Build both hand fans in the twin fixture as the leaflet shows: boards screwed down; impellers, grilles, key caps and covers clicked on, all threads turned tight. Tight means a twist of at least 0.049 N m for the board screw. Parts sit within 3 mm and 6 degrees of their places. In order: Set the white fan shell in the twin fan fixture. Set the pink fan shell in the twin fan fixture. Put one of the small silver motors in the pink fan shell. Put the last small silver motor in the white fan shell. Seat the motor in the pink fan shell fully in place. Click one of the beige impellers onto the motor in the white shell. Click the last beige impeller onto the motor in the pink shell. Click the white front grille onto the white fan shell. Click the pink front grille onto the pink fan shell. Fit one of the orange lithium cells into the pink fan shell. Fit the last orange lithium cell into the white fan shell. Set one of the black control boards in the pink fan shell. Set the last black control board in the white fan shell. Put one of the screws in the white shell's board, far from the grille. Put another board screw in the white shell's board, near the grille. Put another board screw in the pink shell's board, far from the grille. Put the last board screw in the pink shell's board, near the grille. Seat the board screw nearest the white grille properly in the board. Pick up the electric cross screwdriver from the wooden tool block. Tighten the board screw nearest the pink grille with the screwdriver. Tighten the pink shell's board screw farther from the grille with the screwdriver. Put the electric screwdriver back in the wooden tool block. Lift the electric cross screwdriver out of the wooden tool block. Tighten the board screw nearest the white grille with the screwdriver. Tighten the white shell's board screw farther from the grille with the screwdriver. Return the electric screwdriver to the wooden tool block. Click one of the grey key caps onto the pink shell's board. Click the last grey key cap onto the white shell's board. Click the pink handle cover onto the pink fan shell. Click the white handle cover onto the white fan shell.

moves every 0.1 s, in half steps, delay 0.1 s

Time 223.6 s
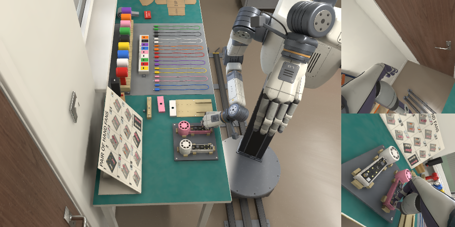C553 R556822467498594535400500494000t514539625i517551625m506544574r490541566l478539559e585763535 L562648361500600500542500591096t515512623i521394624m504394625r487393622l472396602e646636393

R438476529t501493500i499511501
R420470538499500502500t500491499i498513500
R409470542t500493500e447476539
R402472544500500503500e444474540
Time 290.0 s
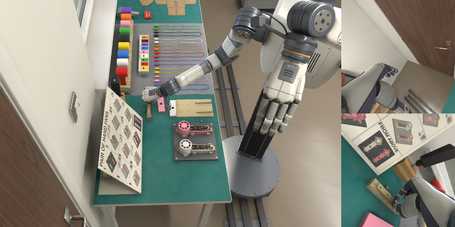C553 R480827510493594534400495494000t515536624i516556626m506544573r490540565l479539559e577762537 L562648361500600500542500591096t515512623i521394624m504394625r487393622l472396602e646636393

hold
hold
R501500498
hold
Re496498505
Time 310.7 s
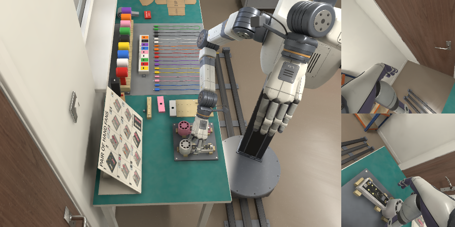C553 R537815441466594495505497400096t515490624i524602625m506603625r491540566l479539559e554751547 L562648361500600500542500591096t515512623i521394624m504394625r487393622l472396602e646636393

R453436532502500494500t500511500i500496500m500495500
R441420537502498491500t500505500i500496500m500495500
R439416540502498491500t500504500m500495500
R436412541502498491500t500503500i500499500m500498500
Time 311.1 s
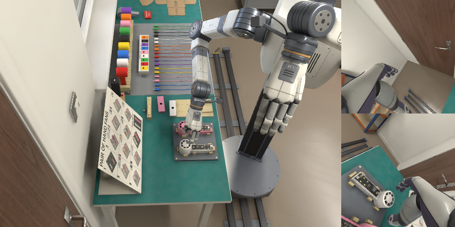C553 R529803447470595496505498400069t515506624i523588626m506591625r491540566l479539559e542739553 L562648361500600500542500591096t515512623i521394624m504394625r487393622l472396602e646636393

R439414540502498491500t501515499i500495500m500495499r499500498l500500498
R436416541502496491500t500505500i500497500m500497500r499500500l500500499e466394529
R431422544504498493500t500498500i501500500m500499500l500500501e503432534
R423434550504498493500i500503500l500500501e529468537
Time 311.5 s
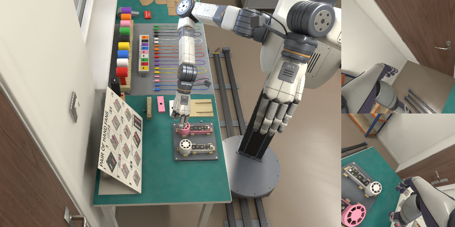C553 R517786455476597497508498400055t515515624i523584625m506585625r490540565l479539558e528715559 L561648361500600500542500591096t515512623i521394624m504394625r487393622l472396602e646636393

R415446557502498491500r500500501e538498529
R409462560502498491500e542528519
R404476561501498493500t500499500e539554503
R405490562502498491500e529568487
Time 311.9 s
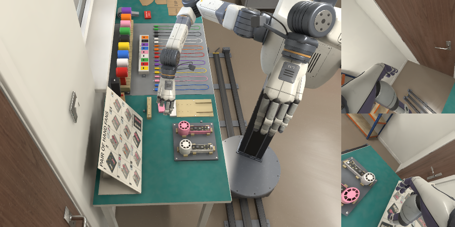C553 R500775466481598498509500400063t515508624i523586625m506586625r490540566l479539559e535713565 L562648361500600500542500591096t515512623i521394624m504394625r487393622l472396602e646636393

R404498564502498491500e513568475
R404500564502498491500e492542472
R404502564502498491500e471508476
R404500564504498493500
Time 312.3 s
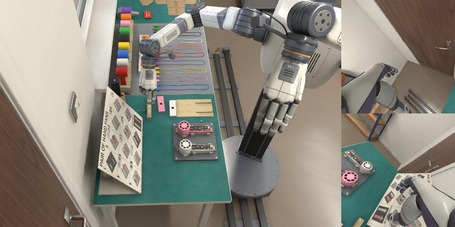C553 R481773478488599498510499401064t515508624i523586625m506586625r490540566l479539559e538725561 L562648361500600500542500591096t515512623i521394624m504394625r487393622l472396602e646636393

R403500562502498494500
R403500562502498494500
R404500564502498491500
R404500564504498493500
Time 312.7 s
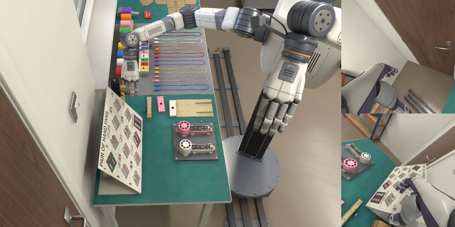C553 R462773491493600499512500401064t515508624i523586625m506586625r490540566l479539559e529722555 L562648362500600500542500591096t515512623i521394624m504394625r487393622l472396602e646636393

R407502561504498493500e429458445
R419502555502498494500e433456443
R437500542501498496500
R463500527
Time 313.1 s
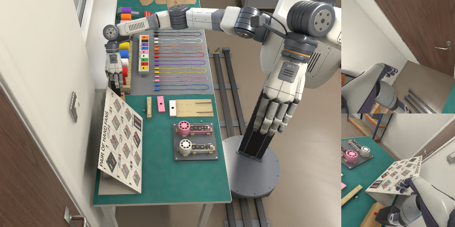C553 R445773503499600500514500401064t515508624i523586625m506586625r490540566l478539559e516715545 L561648361500600500542500591096t515512623i521394624m504394625r487393622l472396602e646636393

R484498513
hold
hold
hold
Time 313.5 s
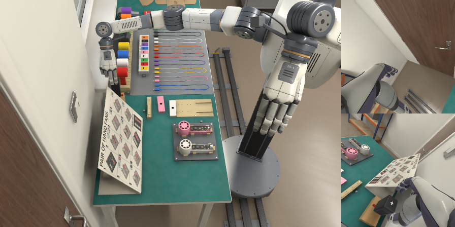C553 R440773506500600500515500401064t515508624i523586625m506586625r490540566l478539559e511713540 L562648361500600500542500591096t515512623i521394624m504394625r487393622l472396602e646636393

R500516500503504500500
R498530499503506500500
R498542499
R500546500499502502500
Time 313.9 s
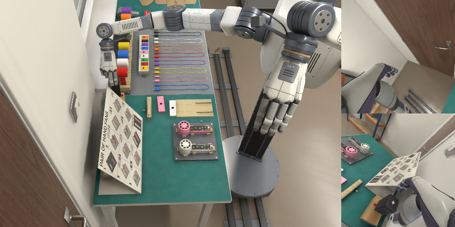C553 R440776506500600501512501401064t515508624i523586625m506586625r490540566l479539559e511714539 L562648361500600500542500591096t515512623i521394624m504394625r487393622l472396602e646636393

R500548500
R500548500
R498542499
R500536500
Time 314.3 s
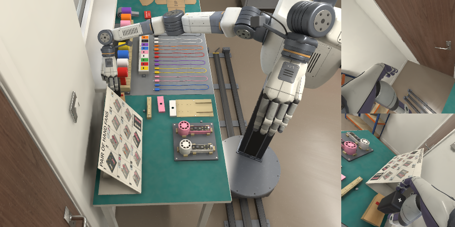C553 R440785506499600500512500401064t515508624i523586625m506586625r490540566l479539559e511718536 L562648361500600500542500591096t515512623i521394624m504394625r487393622l472396602e646636393

R500520500
hold
hold
Rt500505500i500495500m500495500
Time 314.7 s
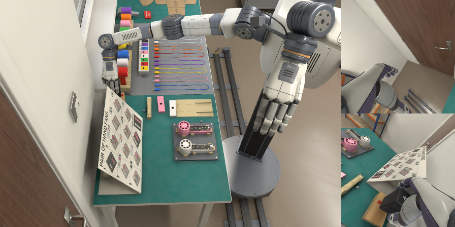C553 R440790506499600500512501401064t515508624i523586625m506586625r490540566l478539559e511720533 L561648361500600500542500591096t515512623i521394624m504394625r487393622l472396602e646636393

hold
hold
Rt500504500i500495500m500495500
Rt500504500i500495500m500495500
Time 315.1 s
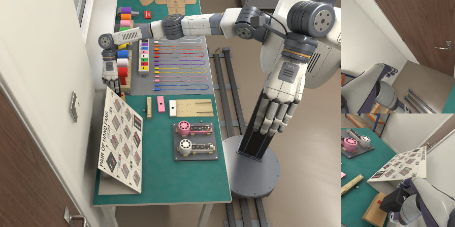C553 R440790506499600500512501401055t515512624i523582625m506582625r490540566l478539559e511720533 L562648361500600500542500591096t515512623i521394624m504394625r487393622l472396602e646636393

Ri500495500
Rt500504500i500495500m500495500
Rt500504500i500495500m501495500
Rt500504500i500495500
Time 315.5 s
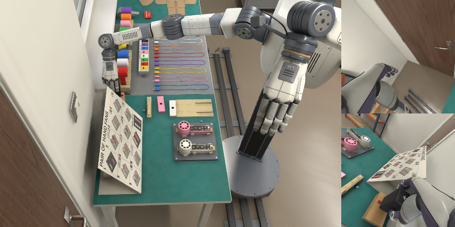C553 R440790506499600500512501401044t515516624i523575626m506575625r490540566l478539559e511720533 L562648361500600500542500591096t515512623i521394624m504394625r487393622l472396602e646636393

Rt500504500i500495500m500495500
Rt500499500i500498500m500495500
Rt500507499i500497499m500498499
Rt502521495i499491497m500493497r500501498l500500498
Rt503535490i499485496m499487495r500500497l501500497
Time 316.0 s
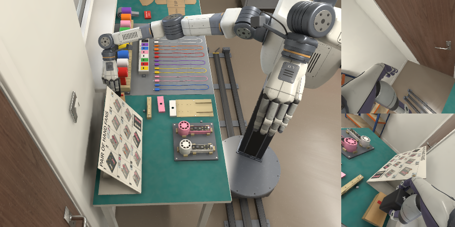C553 R440790506499600500512501401039t515518625i524571625m507572625r490540566l478539559e511720533 L562648361500600500542500591096t515512623i521394624m504394625r487393622l472396602e646636393

Rt503536488i498483495m499485494
R500500500t503535488i498482495m499483494r500500497l501501497
Ri498481495r500500497
Rl500500498
Rr500500497l500500498
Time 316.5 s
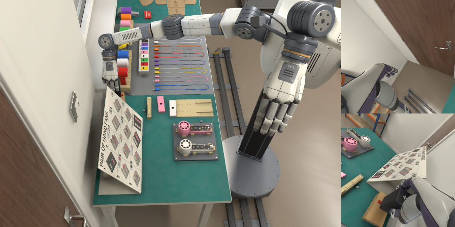C553 R440790506499600500512501401036t515521624i523571625m506572625r490540562l479540555e511720533 L562648361500600500542500591096t515512623i521394624m504394625r487393622l472396602e646636393

hold
R500496500r500501497l500501498 L500496500
R500484500e497480500 L500484500e500484500
R500464500e498462499 L500466500e500466500
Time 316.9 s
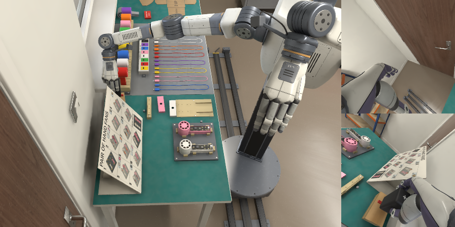C553 R440790506499600501512501401036t515521624i524571625m506572625r490541558l478540553e511720533 L562647361500600500542500591096t515512623i521394624m504394625r487393622l472396602e646636393

R498444499r500501498l500501498e499446502 L502448501e499450502
R503438500e501446508 L504442501e496450505
R503440500e501448508 L504444501e496450505
R502448501e500452503 L502452501e499454502
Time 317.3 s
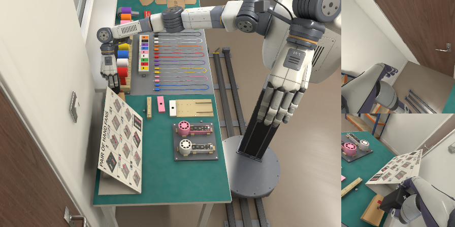C553 R440779506499600501512501401036t515521624i524571625m506572625r490542556l478542551e511711534 L562637361500600500542500591096t515512623i521394624m504394625r487393622l472396602e646627394

R500456500r500502499e500456497 L498458499e501456498
R498466499e498460490 L498468499e506460492
hold
hold
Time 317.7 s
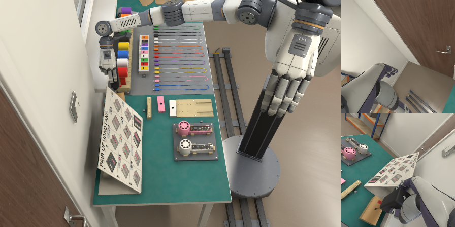C553 R439772506499600500512500401036t515521624i524571625m506572625r490543555l478542551e511702533 L561629362500600500542500591096t515512623i521394624m504394625r487393622l472396602e646618394

hold
hold
hold
hold
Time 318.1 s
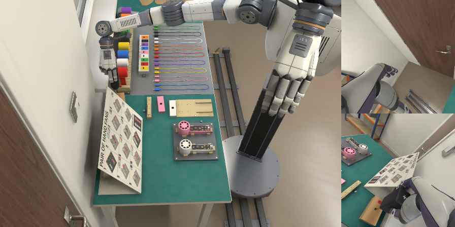C553 R439772506499600500512501401036t515521624i524571625m506572625r490543555l478542551e510701533 L561629361500600500542500591096t515512623i521394624m504394625r487393622l472396602e646618393

R502490501
R503486500
R501486498
hold
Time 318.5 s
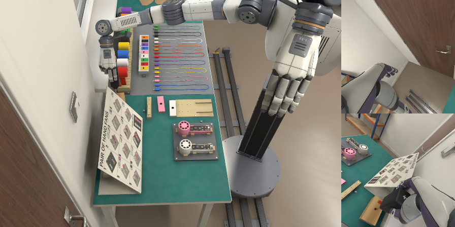C553 R440770506499600500512501401036t515521624i524571625m506572625r490543555l478542551e511701534 L561629361500600500542500591096t515512623i521394624m504394625r487393622l472396602e646618393

hold
hold
R518500494
R538498485501498498500
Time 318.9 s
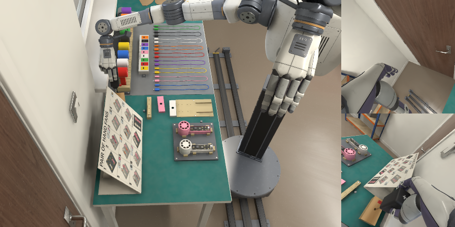C553 R440770506499600500512501401036t515521624i524571625m506572625r490543555l478542551e511701534 L561629362500600500542500591096t515512623i521394624m504394625r487393622l472396602e646618393

R570498474500496497500
R589494464498496499500
R604496461500496500500e566508577
R605494459500494500500
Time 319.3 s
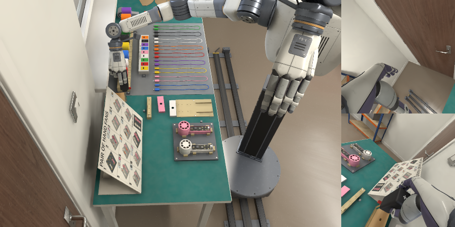C553 R454770501500600501514501401036t515521624i524571625m506572625r490543555l478542551e519703546 L561629362500600500542500591096t515512623i521394624m504394625r487393622l472396602e646618393

R605496457498494499500
R605498457498494499500
R606498455500494497500
R608498456500494497500e557526526
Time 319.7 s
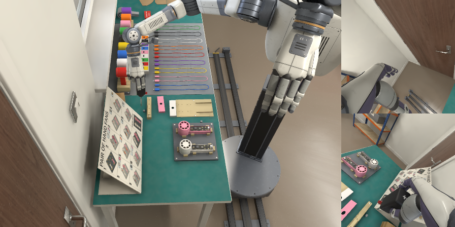C553 R475770492500600501518501402036t515521624i524571625m506572625r490543555l478542551e532704557 L561629361500600500542500591096t515512623i521394624m504394625r487393622l472396602e646618393

R605496457498494499500
R605496457498494499500e557534516
R605496457500494497500e554534510
R608498456500494497500
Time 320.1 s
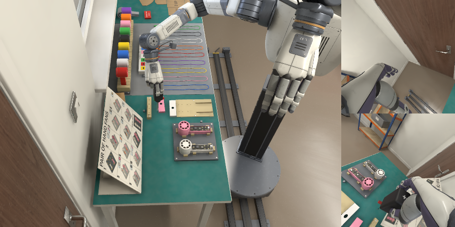C553 R496770484501600501521501402036t515521624i524571625m506572625r490543555l478542551e543709562 L561629362500600500542500591096t515512623i521394624m504394625r487393622l472396602e646618393

R605498457t505534489
R604498458498496499500
R604498458500494497500
R604500458500494497500
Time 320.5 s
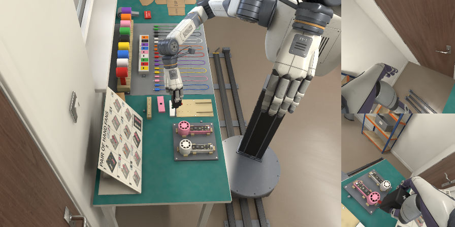C553 R517770475501600501525501403036t516520624i524571625m506571625r490543555l478542551e552713564 L561629361500600500542500591096t515512623i521394624m504394625r487393622l472396602e646618394

R594510461498494499500
R581522468498494499500
R549534481
R519538492t502535488
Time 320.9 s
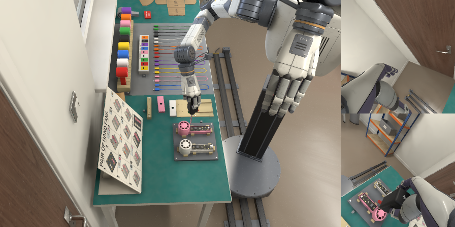C553 R535773468502600501529501404036t516520624i524571625m506571625r490543555l478542551e556716564 L562629361500600500542500591096t515512623i521394624m504394625r487393622l472396602e646618394

R502528501 L500500500
hold
R500498500500498500500
hold
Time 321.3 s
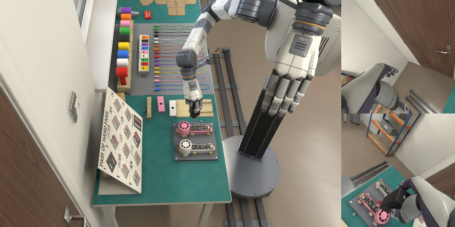C553 R536778468503600501529500404036t515520624i524571625m506571625r490543555l478542551e557718563 L561629361500600500542500591096t515512623i521394624m504394625r487393622l472396602e646618393

hold
R500506500
R497512500
R499514502501500498500
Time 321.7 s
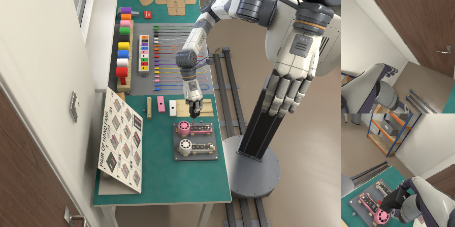C553 R536779468502600501530500405036t515520624i524571625m506571625r490543555l478542551e557718563 L562629361500600500542500591096t515512623i521394624m504394625r487393622l472396602e646618393

R500510500
hold
R500502500
hold
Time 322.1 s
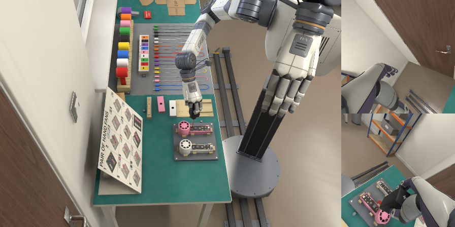C553 R536780468503600502530501405036t515520624i524571625m506571625r490543555l478542551e557718562 L562629361500600500542500591096t515512623i521394624m504394625r487393622l472396602e646618393

R500502500
hold
R500500500
R500496500
R500494500
hold
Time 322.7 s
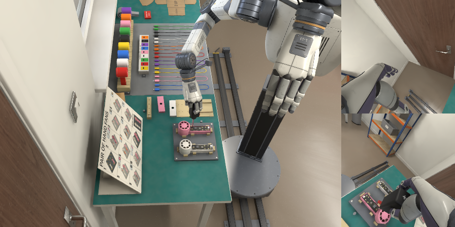C553 R536780468503600502530501405036t515520624i524571625m506571625r490543555l478542551e556718562 L562629361500600500542500591096t515512623i521394624m504394625r487393622l472396602e646618393

hold
hold
R502498501499500502500
R502500501
R502504501
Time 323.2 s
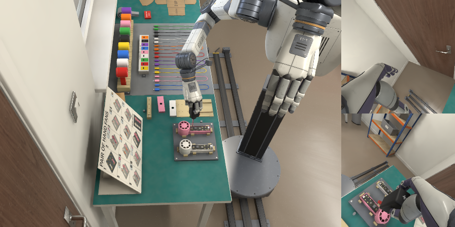C553 R536780468503600501530501405036t515520624i524571625m506571625r490543555l478542551e557718563 L561629361500600500542500591096t515512623i521394624m504394625r487393622l472396602e646618393

R502506501
hold
R500500500
hold
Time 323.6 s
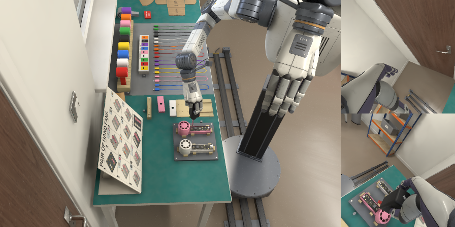C553 R536781468502600501530500404036t515520624i524571625m506571625r490543555l478542551e557718563 L561629361500600500542500591096t515512623i521394624m504394625r487393622l472396602e646618393

hold
R500502500
R500508500
R502512501
R502514501
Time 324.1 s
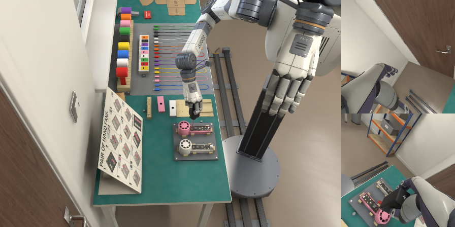C553 R536781468502600501530500404036t515521624i524571625m506571625r490543555l478542551e557719563 L562629361500600500542500591096t515512623i521394624m504394625r487393622l472396602e646618393

R500514503
hold
R497514503
hold
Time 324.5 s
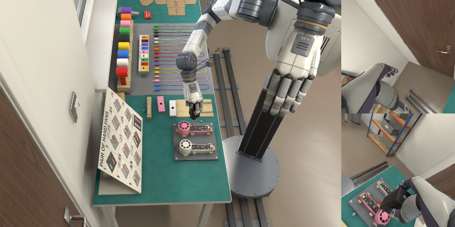C553 R536781468502600501530500405036t515521624i524571625m506571625r490543555l478542551e557719562 L562629362500600500542500591096t515512623i521394624m504394625r487393622l472396602e646618393

hold
hold
hold
R500514503
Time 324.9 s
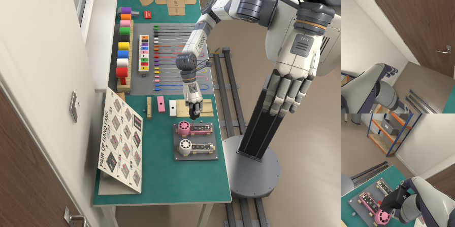C553 R536781468502600501530500405036t515521624i524571625m506571625r490543555l478542551e557719562 L562629362500600500542500591096t515512623i521394624m504394625r487393622l472396602e646618393

hold
hold
R497514503
hold
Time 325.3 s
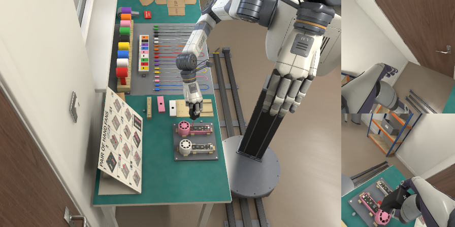C553 R536782468502600501530500405036t515521624i524571625m506571625r490543555l478542551e557719562 L562629362500600500542500591096t515512623i521394624m504394625r487393622l472396602e646618393

hold
hold
R500514503
hold
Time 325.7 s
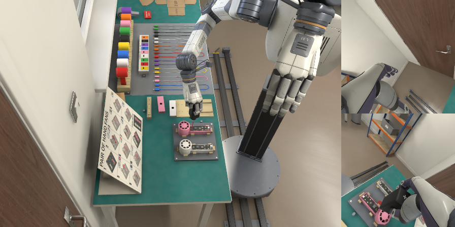C553 R536782468502600501530500405036t515521624i524571625m506571625r490543555l478542551e557719562 L562629362500600500542500591096t515512623i521394624m504394625r487393622l472396602e646618393

hold
R499514504
hold
hold
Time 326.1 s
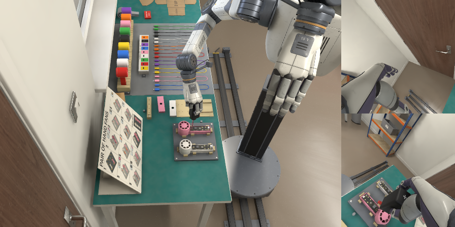C553 R536782468502600501530500405036t515521624i524571625m506571625r490543555l478542551e557719562 L562629362500600500542500591096t515512623i521394624m504394625r487393622l472396602e646618393

hold
R500514503
hold
R499516502
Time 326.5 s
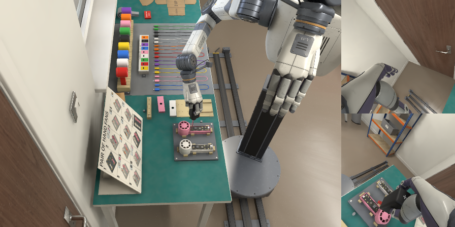C553 R536782468502600501530500405036t514521624i524571625m506571625r490543555l478542551e557719562 L562629362500600500542500591096t515512623i521394624m504394625r487393622l472396602e646618393

R497514503
Rt509535489i497482495
R499514504
Rt515536488
